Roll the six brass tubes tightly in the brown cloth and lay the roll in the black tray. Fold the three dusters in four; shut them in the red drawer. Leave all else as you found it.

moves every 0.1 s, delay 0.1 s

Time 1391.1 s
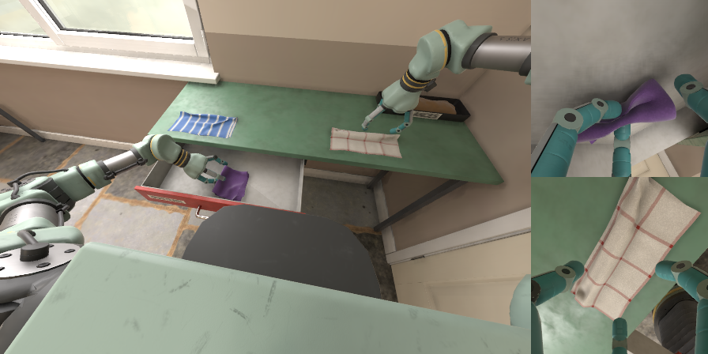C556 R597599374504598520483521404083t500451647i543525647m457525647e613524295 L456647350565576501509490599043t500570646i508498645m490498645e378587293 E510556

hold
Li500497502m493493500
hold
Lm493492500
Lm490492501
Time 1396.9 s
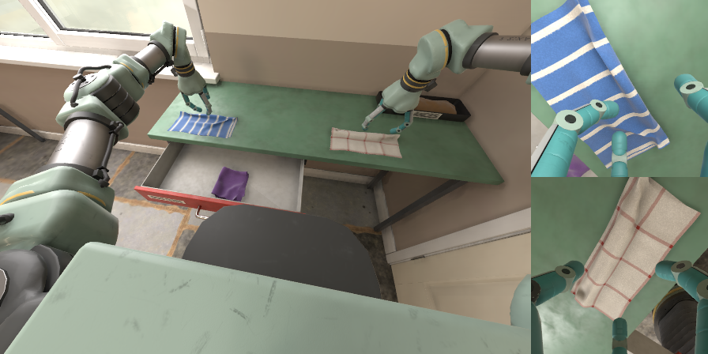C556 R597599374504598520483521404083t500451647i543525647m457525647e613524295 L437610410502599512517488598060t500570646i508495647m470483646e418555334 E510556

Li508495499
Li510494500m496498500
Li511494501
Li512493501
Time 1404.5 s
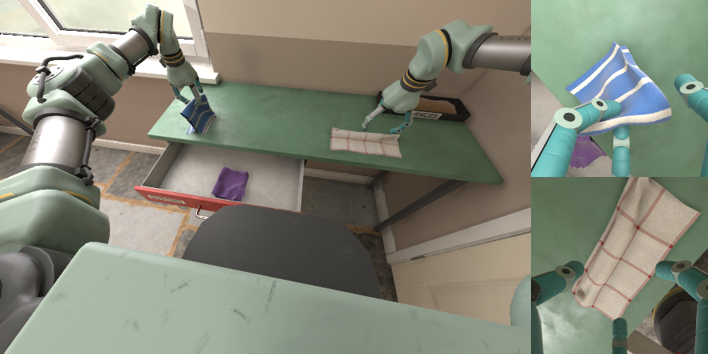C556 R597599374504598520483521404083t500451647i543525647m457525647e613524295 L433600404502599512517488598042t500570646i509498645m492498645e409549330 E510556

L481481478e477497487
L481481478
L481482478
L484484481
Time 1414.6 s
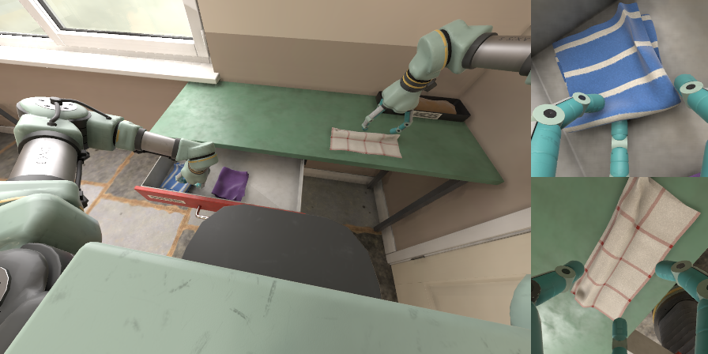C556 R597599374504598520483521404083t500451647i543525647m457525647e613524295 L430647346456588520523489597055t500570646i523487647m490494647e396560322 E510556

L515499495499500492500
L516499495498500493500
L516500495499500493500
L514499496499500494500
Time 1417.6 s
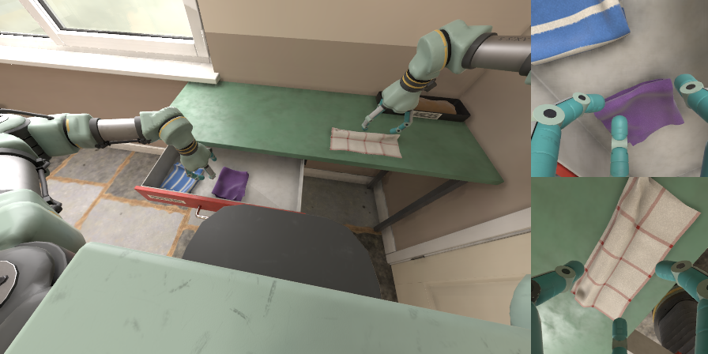C556 R597599374504598520483521404083t500451647i543525647m457525647e613524295 L449634345510599507514492599055t500570646i523487647m490494647e382559310 E510556

L521511491496491505500
L521511491496491505500
L520511492497491505500
L517513493497492504500
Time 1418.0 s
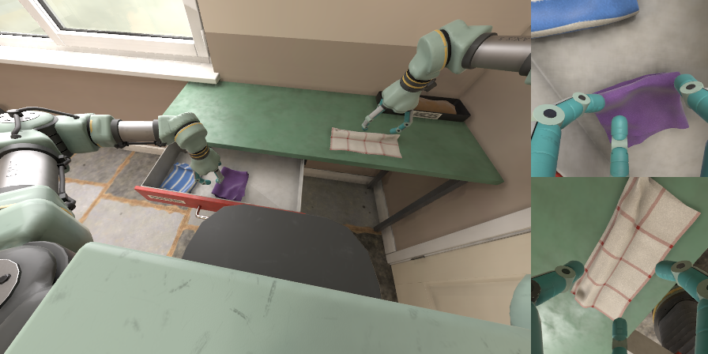C556 R597599374504598520483521404083t500451647i543525647m457525647e613524295 L455638342505600503504497600055t500570646i523487647m490494647e388562316 E510556

L513515494498493503500
L509518495
L505519497499497502500
L503518498500499501500
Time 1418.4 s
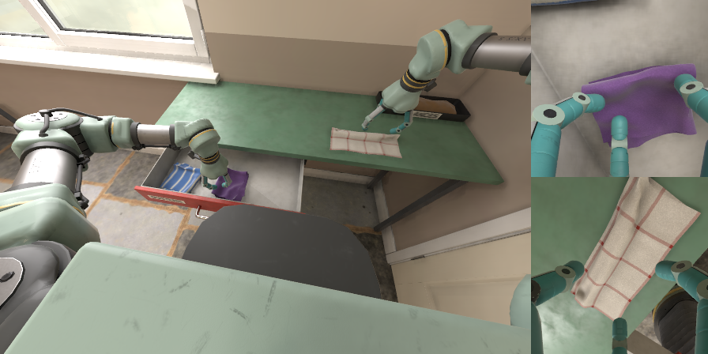C556 R597599374504598520483521404083t500451647i543525647m457525647e613524295 L459643341501600500496500600055t500570646i523487647m490494647e394566320 E510556

L501515499
L500509499
hold
hold
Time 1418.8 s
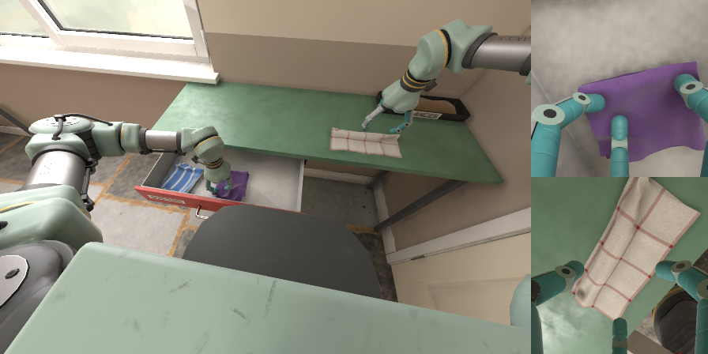C556 R597599374504598520483521404083t500451647i543525647m457525647e613524295 L460648340500600500495500600055t500570646i522487647m490494647e396569320 E510556

hold
hold
L500501499
L500503499
hold
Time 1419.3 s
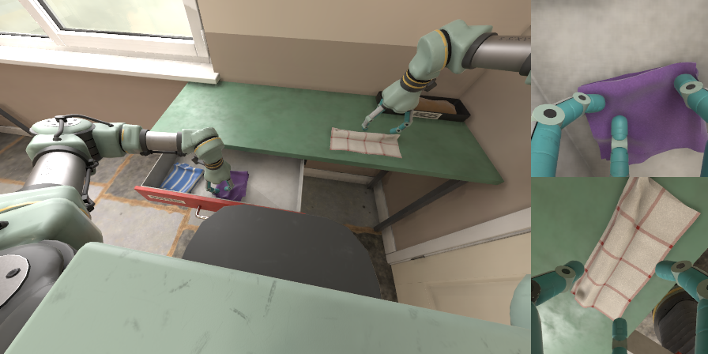C556 R597599374504598520483521404083t500451647i543525647m457525647e613524295 L460649340500600500495500600055t500570646i522487647m490494647e396569320 E510556

hold
hold
L499491500
L498480500500501500500e498486502
L494473501500503500500
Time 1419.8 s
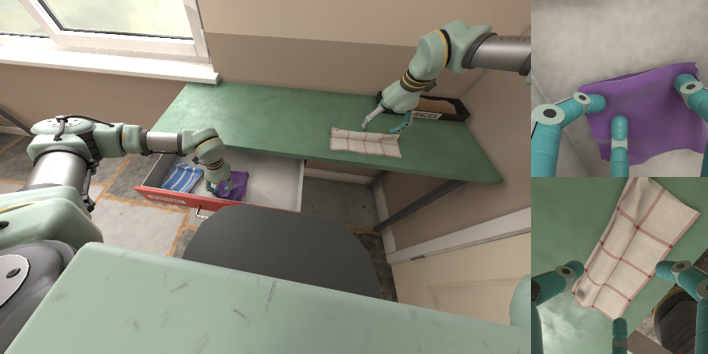C556 R597599374504598520483521404083t500451647i543525647m457525647e613524295 L460648340500600500495500600055t500570646i522487646m490494647e396569320 E510556

L489473501500505500500
L481479502500508500500
L475485503500511500500
L469490505500514500500
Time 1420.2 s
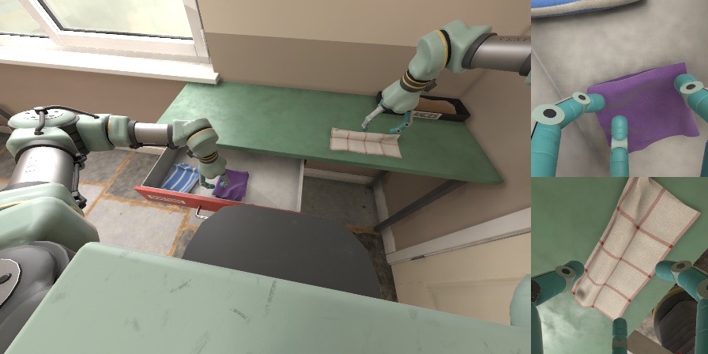C556 R597599374504598520483521404083t500451647i543525647m457525647e613524295 L456641341500600501501499600055t500570646i523487647m490494647e393564319 E510556

L466493506500516500500
L464496505500516500500
L464497504500516500500
L464498503500516500500
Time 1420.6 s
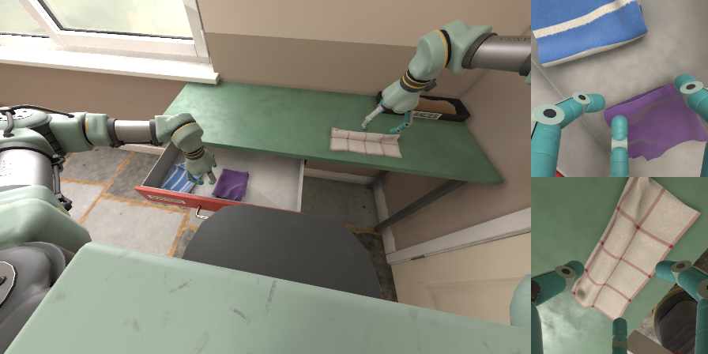C556 R597599374504598520483521404083t500451647i543525647m457525647e613524295 L446639343500600500518500598055t500570646i523487647m490494647e386560314 E510556

L464500502500516500500
L463501501500515500500
L463502501500515500500
L463501500500515500500
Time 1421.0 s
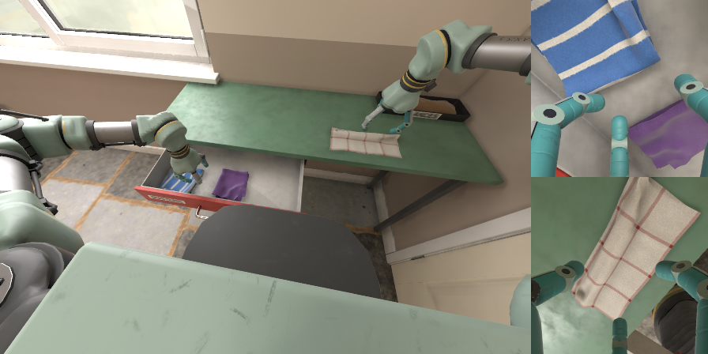C556 R597599374504598520483521404083t500451647i543525647m457525647e613524295 L434639344500600500534500594055t500570646i523487647m490494647e379558308 E510556

L465502500500514500500
L474504500500510500500
L486507499
L495512499
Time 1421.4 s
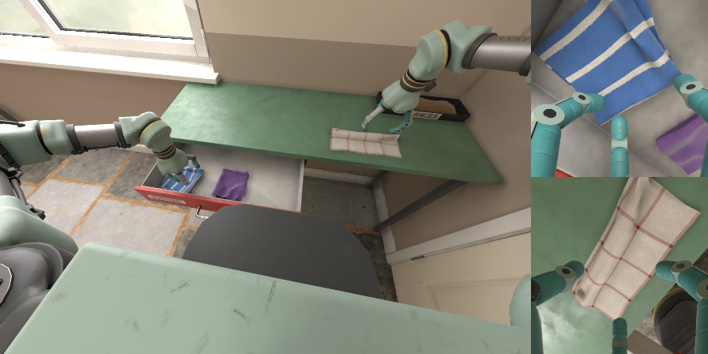C556 R597599374504598521483521404083t500451647i543525647m457525647e613524295 L424641344500600500547500588055t500570646i523487647m490494647e374557301 E510556

L500515499
L501518499
L501519499
L500516499
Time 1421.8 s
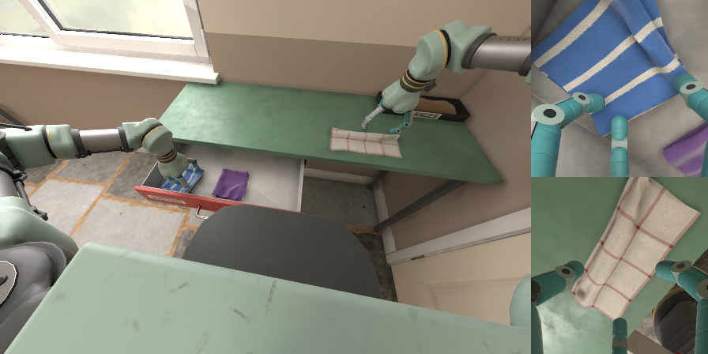C556 R597599374504598520483521404083t500451647i543525647m457525647e613524295 L424646344500600500548500588055t500570646i523487647m490494647e374559301 E510556

L500513499
L500507499
hold
hold
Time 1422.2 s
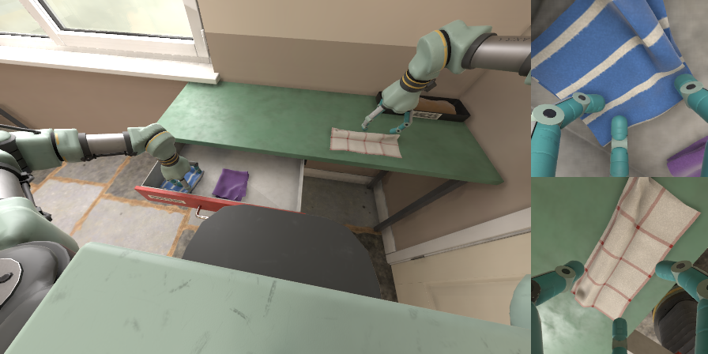C556 R597599374504598521483521404083t500451647i543525647m457525647e613524295 L424649344500600500548500588055t500570646i522487646m490494646e375561302 E510556

hold
hold
R500500500t500501500i499499500m501499500 L500495500t500482500i503499500m485491500
R500502501t500509499i488493499m512493499 L501487501t500479500
R500504503499500500500t500503500i497498500m503498500 L501474502501500498500t500480500
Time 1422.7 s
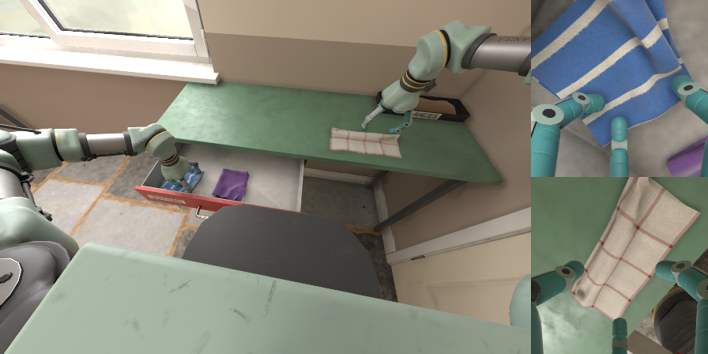C556 R597599374504598520483521404082t500451647i543525647m457525647e613524296 L423649344500600500548500588053t500562647i523487646m486492646e375561302 E510556

R500506503t500509498i489494498m511493498 L502462502502498497500t500488500e494484494
R501507504498500501500t500499500i502501500m498501500 L503455501503497494500t500488500e489483487
R501508504 L505454498504495491500t500488500e486482482
R501508505498500501500m495503501 L506455496506493487500t500488500
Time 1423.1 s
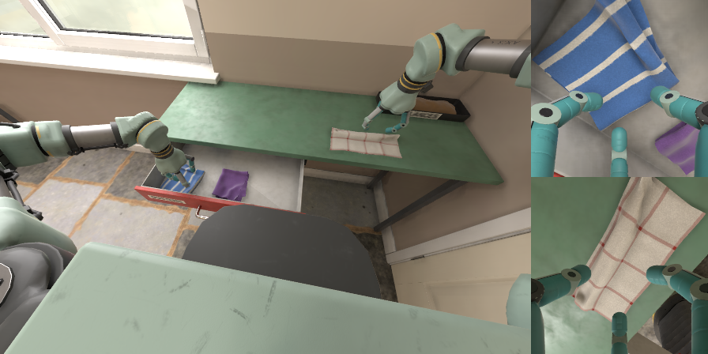C556 R597601375504598519483519403066t500457646i535520646m465520646e612526297 L424639345504600502546496589050t500543647i525486646m476486646e373557300 E510556

R501508505 L507457494507491485500t500488500
R501508505498500500500 L507459492508491483500t500490497i486508495m514508495
R501508504 L508463490508492482500t500497500i500499500m499500500
R501509504498500500500 L508469486509494482500t500494498i493504498m506504498
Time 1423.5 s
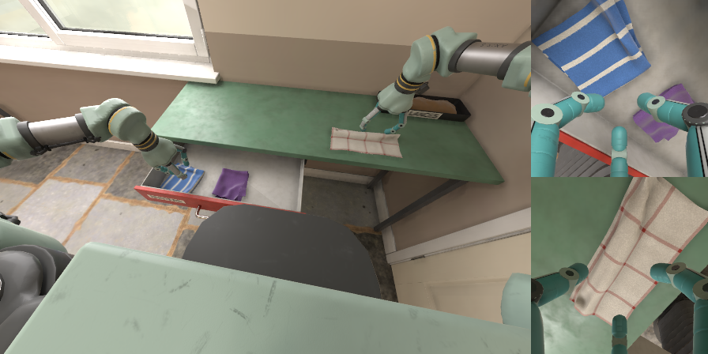C556 R597603377503598517483517403073t500455647i538522646m461522647e610528299 L427625344519598511536483592033t500528645i520489645m481489645e367552290 E510556

R501508504 L508476482510496482500t500501501i506496502m493496502
R501508505499500501500 L508483477511498482500t500500501
R502508505499500501500 L508488474511500482500
R501508505498500501500 L509491471511501482500i503498501
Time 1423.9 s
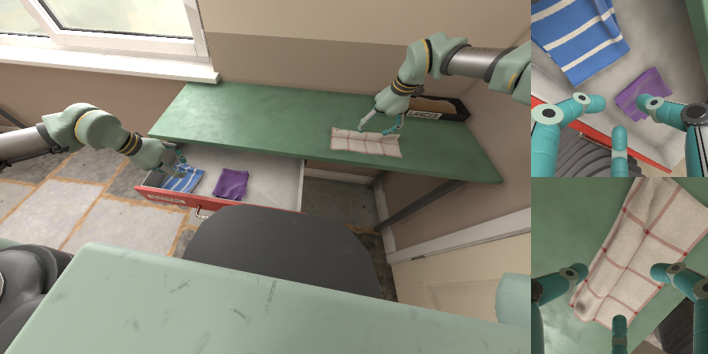C556 R597607379503599515483515403073t500455647i538522646m461522647e608531302 L430618339537590522528467590038t500528646i523487646m477487646e362552277 E510556

R502508505 L509492471512501482500
R501508505 L509492470512501482500
R501509504499500500500 L509493471512501482500
R501507504499500500500 L508493475510501484500
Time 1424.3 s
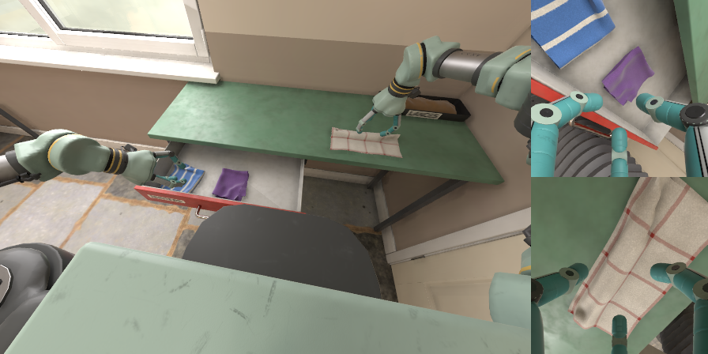C556 R598609381502599513483514402073t500455647i538522646m461522647e605534304 L433615330553578532521451585041t500528647i525486646m476486646e358551261 E510556

R501505503 L507495481508500488500
R501503501499500500500 L504496488505500492500
hold
hold
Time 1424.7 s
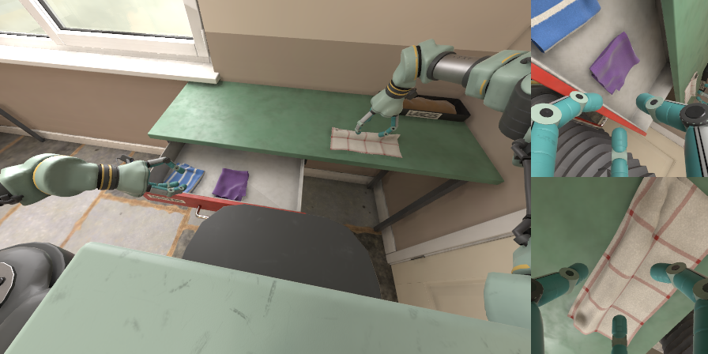C556 R598611382502599512483512402073t500455647i538522646m461522647e603536306 L435614325563568538514442580041t500528647i525486646m476486646e357550250 E510556

hold
hold
Rt500487500
Rt500481500
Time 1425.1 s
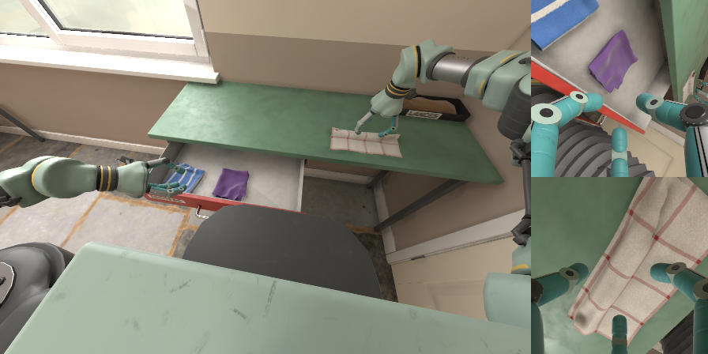C556 R598612382502599512483512402073t500455647i538522646m461522647e603537307 L435613325564567539513441580041t500528647i525486646m476486646e357550249 E510556

Rt500482500
Rt500487500
Rt500491500
hold
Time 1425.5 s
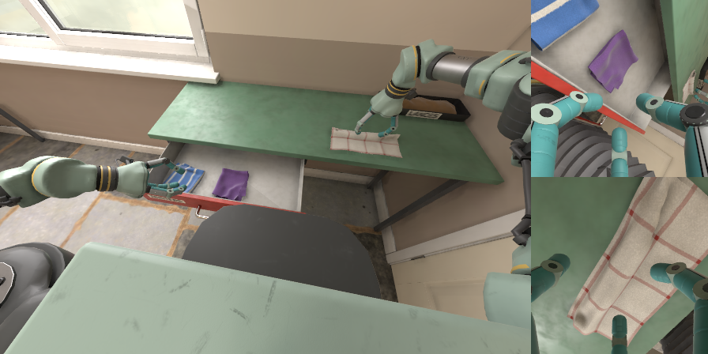C556 R598612382502599512483512402087t500434647i538522646m461522647e603537306 L435613325564567539513441580041t500528647i525486646m476486646e357550249 E510556

hold
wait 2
R501502499
R501506500
R501512500
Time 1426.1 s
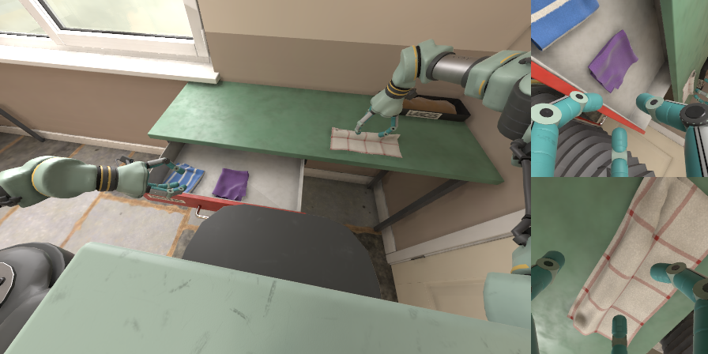C556 R598612382502599512483512402090t500430647i538522646m461522647e603537307 L435613325564567539514441580041t500528647i525486646m476486646e357550249 E510556

R500517501
R500520500
R500520501
R500518500
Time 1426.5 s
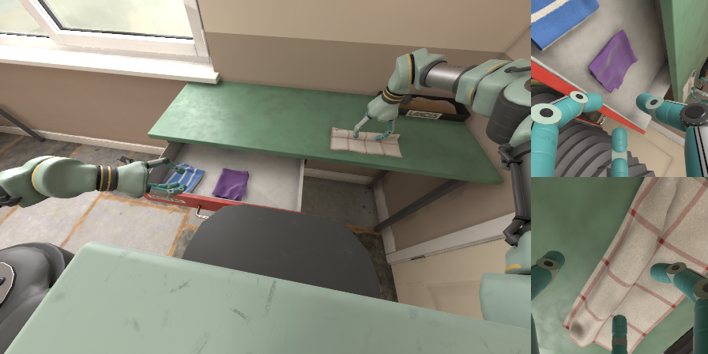C556 R598617383502599512483512402090t500430647i538522646m461522647e602540307 L435613325564567538514441580041t500528647i525486646m476486646e357550249 E510556

R500514500
R500508499
R501504499
hold
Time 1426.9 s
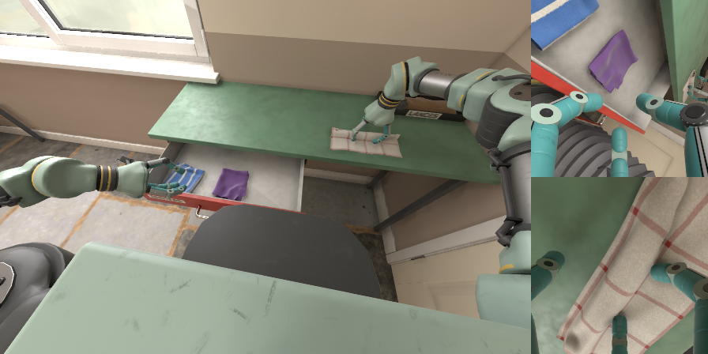C556 R598621383502599512483512402090t500430647i539522646m461523646e601543308 L435613325564567539514441580041t500528647i525486646m476486646e357550249 E510556

hold
hold
Ri491495501m510494501
hold
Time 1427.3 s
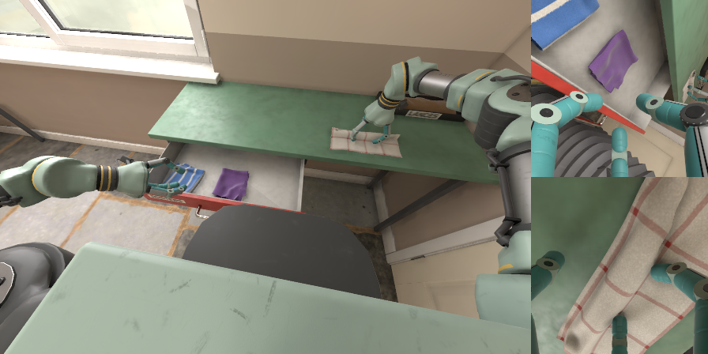C556 R598621384502599512483512402090t500430647i539522646m461523646e601544309 L435613325564567539513441580041t500528647i525486646m476486646e357550250 E510556

Rm509495500
hold
Ri498499500
hold
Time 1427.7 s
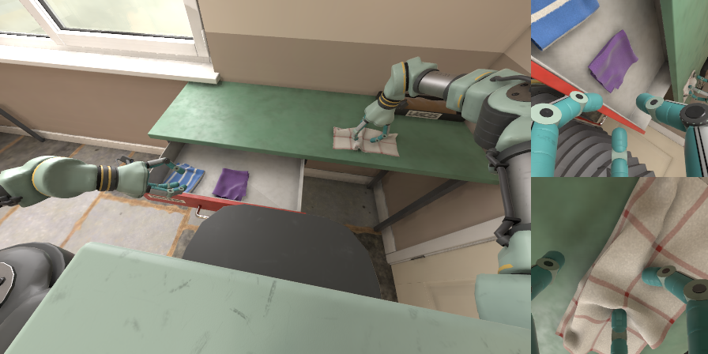C556 R598621384502599512483512402077t500430647i530517647m470517646e601544309 L435613325564567539513441580041t500528647i525486646m476486646e357550250 E510556

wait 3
Ri490495501m510495501
hold
Ri490495501m510495501
Ri493496500m507496500
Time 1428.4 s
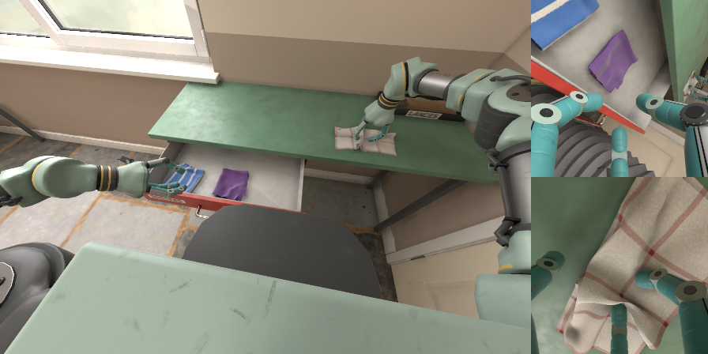C556 R598621384502599512483512402065t500430647i523513647m478513647e601544309 L435613325564567539514441580041t500528647i525486646m476486646e357550250 E510556

hold
hold
Ri499500500m501500500
hold
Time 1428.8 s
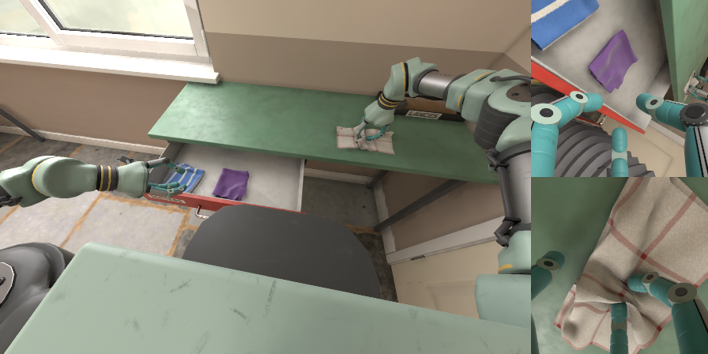C556 R598622384502599512483512402056t500430647i517509646m483509646e601544309 L435613325564567539514441580041t500528647i525486646m476486646e357550250 E510556

hold
Ri488494497m512493497
hold
Ri488493496m512493496
Ri490495496m510496496
hold
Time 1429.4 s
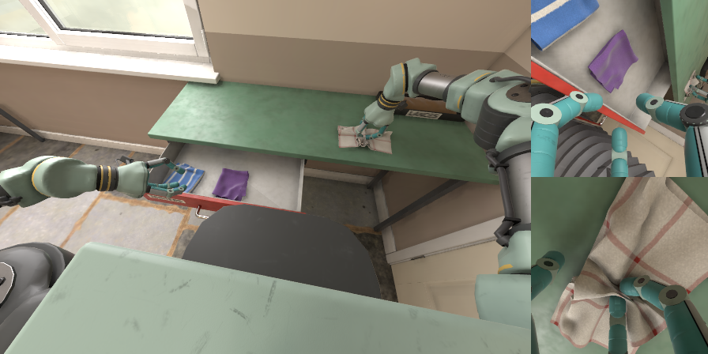C556 R598622383502599512483512402044t500430647i509503645m490503645e601544309 L435613325564567539514441580041t500528647i525486646m476486646e357550250 E510556

Ri492498497m509498496
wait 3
R501495498
R501491498
R501488498
R500486499
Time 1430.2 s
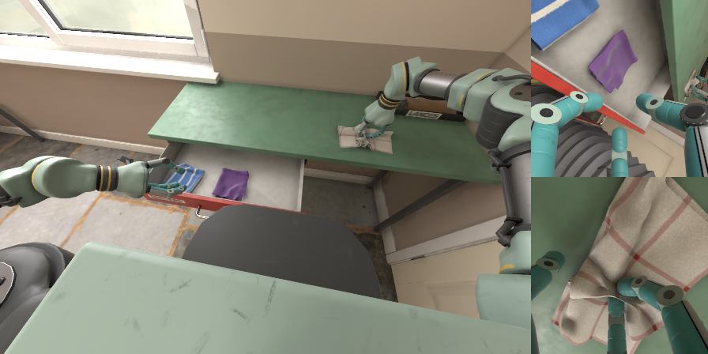C556 R598621383502599512483512402043t500430647i508502645m490502645e601543308 L435613325564567538514441580041t500528647i525486646m476486646e357550249 E510556

R500486499
R500486499
R499485498
R499484496
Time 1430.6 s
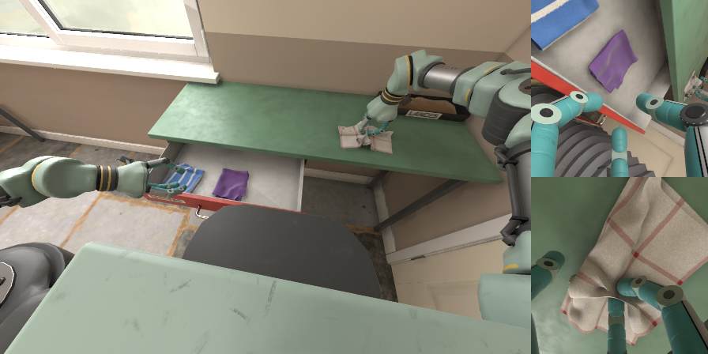C556 R598617383502599512483512402043t500430647i508502645m490502645e601541308 L435613325564567539514441580041t500528647i525486646m476486646e357550249 E510556

R498479494
R497475493
R495470492
R494470492
